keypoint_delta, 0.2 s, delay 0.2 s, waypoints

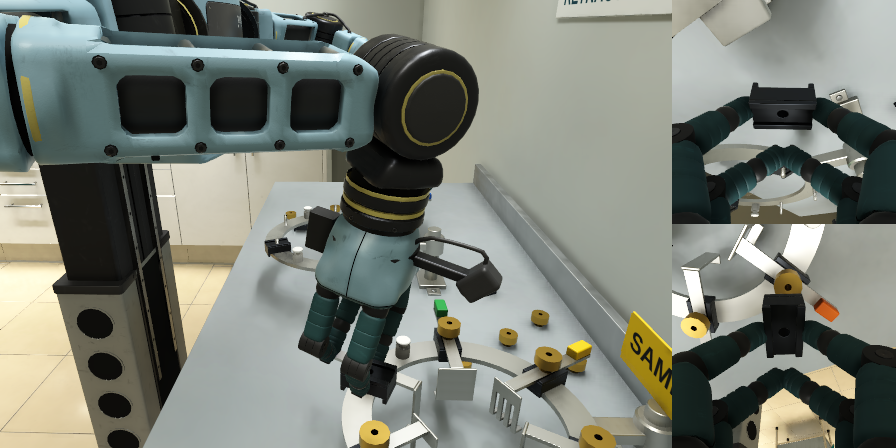R 10 258 321, -16 99 6, -43 -1 -90, 19, tips 18 -17 130, 19 18 131, -19 5 126, -19 -5 126. L 146 326 936, -17 94 -30, 86 -1 -51, 34, tips 18 24 130, 19 -26 131, -19 -5 124, -19 5 124. Base. Camera 452, 0 39 92, 100 0 0

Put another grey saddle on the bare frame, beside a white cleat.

R512494584478499472516499492t500524488i500463478m500478485r500522485 L446480473438499524493498540t500473489i500540480m500516490r500484490 B500500500
